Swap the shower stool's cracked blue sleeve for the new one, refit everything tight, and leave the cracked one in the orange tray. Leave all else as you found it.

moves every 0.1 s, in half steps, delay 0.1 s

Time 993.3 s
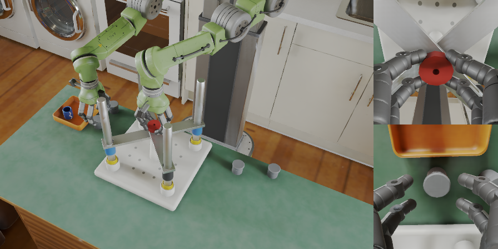C547 R426751497500600500544500590055t518465646i518536646m482536646r482464647e470670558 L483721457500600501411500546022t519519646i518481645m482483646r482519645e541656508

L504498502500540500500i501516494m501516494r501482493
L504498502500538500500i502516494m502516494r501482493
L504498502500538500500i502516494m502516494r502481493
L504498502500530500500i502517494m502516494r502481493
L504498502500520500500i502517494m502516494r502481493
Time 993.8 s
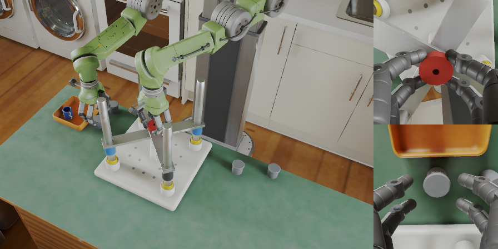C547 R426751497500600500544500590055t518465646i518536646m482536646r482464647e470670558 L483721457500600501431500572022t519519646i518481646m482483646r482519645e541655508

L504498502500516500500i502517493m502516493r502481492
L504498502500514500500t498490496i502517493m502516493r502481492
L504498502498514501500t499489496m500517493r500483494
L504498502498514501500
L504498502500516500500
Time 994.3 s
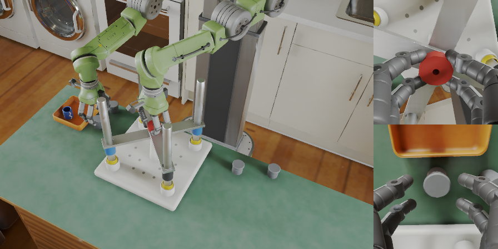C547 R426751497500600500544500590055t518465646i518536646m482536646r482464647e470670558 L483721457500600500440500580022t520518645i518481646m482483646r482519645e541654509

L504498502500516500500
L504498502500514500500
L504498502500514500500
L504498502500516500500
L504498502500516500500
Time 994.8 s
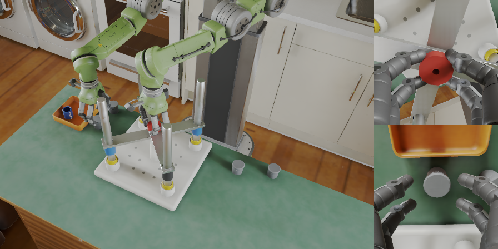C547 R426751497500600500544500590055t518465646i518536646m482536646r482464647e470670558 L483721457500600501450500587022t520518645i518480646m482483646r482519646e541654509

L504498502500516500500
L502498503500516500500
L502498503500516500500
L502498503500516500500
L503498500500516500500
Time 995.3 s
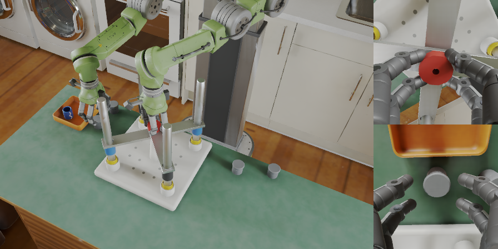C547 R426751497500600500544500590055t518465646i518536646m482536646r482464647e470670558 L483721457500600501459500591022t521518645i518480646m482483646r482519646e541653508

L501498502500516500500
L502498503500518500500
L502498503498518501500
L503498500500500500500
hold
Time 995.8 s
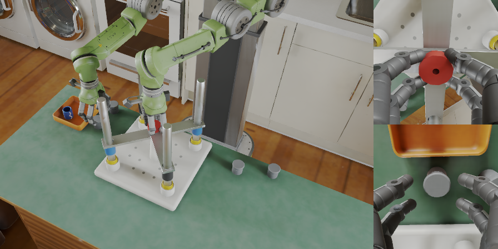C547 R426751497500600500544500590055t518465646i518536646m482536646r482464647e470670558 L483721457500600501467500595022t521518645i518480646m482483646r482519646e541653508

hold
hold
hold
L501494502500514500500
L501494502498526501500
L501494502498532501500
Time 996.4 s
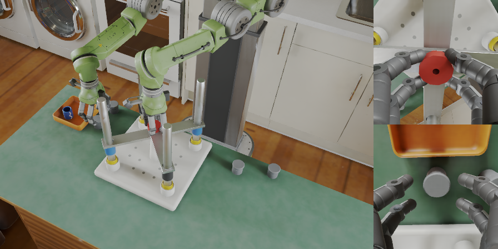C547 R426751497500600500544500590055t518465646i518536646m482536646r482464647e470670558 L483720457501600501470499595022t521518645i518480645m482484646r482519646e541653508

L502494503498532501500
L502494503500524500500
hold
hold
Li500518494m500514494
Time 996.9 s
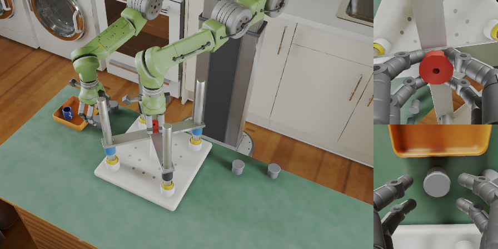C547 R426751496500600500544500590055t518465646i518536646m482536646r482464647e470670558 L483720457500600501486499599022t522517645i518480646m482484645r482519646e541652508

L501492502497504500500t497497498i500510497m500507497r500491496
L501490502t498509500i500496500m500492500r500506500
Lt498517501i500486501m500481501r500516501
L502488503t498519502i500484501m500479501r500517501
L502490503t498512501m500482501r500514501
L504482502t498504500i500494500m500493500r500506500
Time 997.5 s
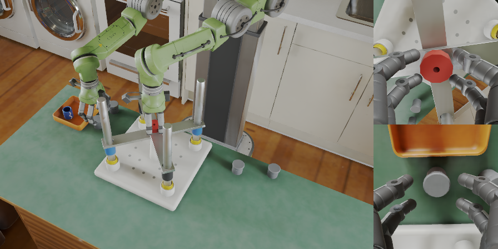C547 R426751497500600500544500590055t518465646i518536646m482536646r482464647e470670558 L483719457500600499487501599051t520535647i518467647m482467647r482533647e541652509

L503466500500496500500t499500500m500499500
L510450497500472500500
L520438493500444500500
L538438484500420500500
L555446477500408500500
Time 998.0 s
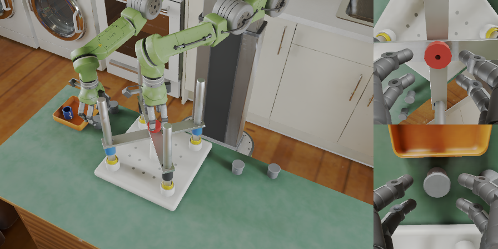C547 R426751497500600500544500590055t518465646i518536646m482536646r482464647e470670558 L484709456500600499469501595056t518536647i518464647m482464647r482536647e542649509

L570460473502402499500
L579474472502400499500
L584494476500400500500
L585508480500400500500
L583518484502400499500
